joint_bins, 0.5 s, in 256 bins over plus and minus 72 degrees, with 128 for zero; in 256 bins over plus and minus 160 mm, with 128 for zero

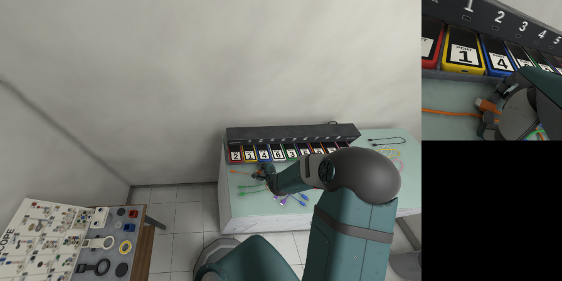R joints -49 46 123 -30 26, 370 398 -3, -13 25 -96, 88 48 0, 6, tips 18 32 106, 19 62 108, 6 44 63. Torso joints 863. Base. Head 60 55. Camera -24 235 784, 29 50 -82, 87 -50 0

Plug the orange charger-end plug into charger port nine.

129 136 135 96 169 20 128 127 128 128 128 128 128 128 128 128 128 128 128 128 128
